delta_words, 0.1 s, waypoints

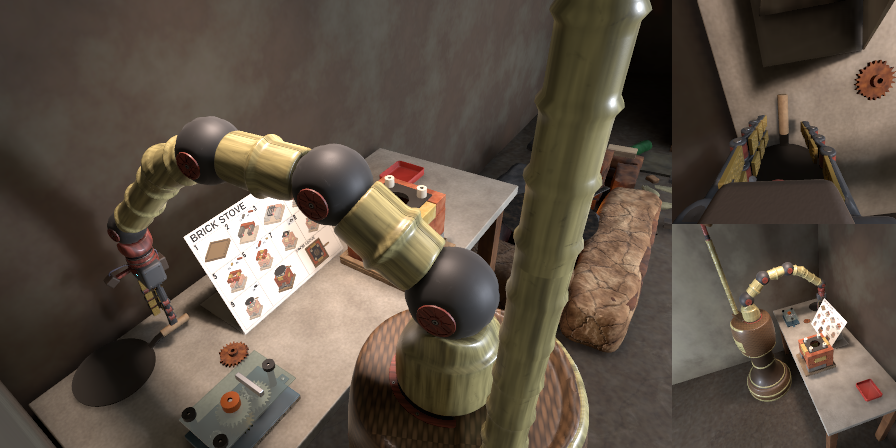R -516 865 848, 1 100 0, 71 0 -71, 54. Base. Camera 949, -5 59 80, 100 9 0

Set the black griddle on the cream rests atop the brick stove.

R left 1 down 16 B500500500
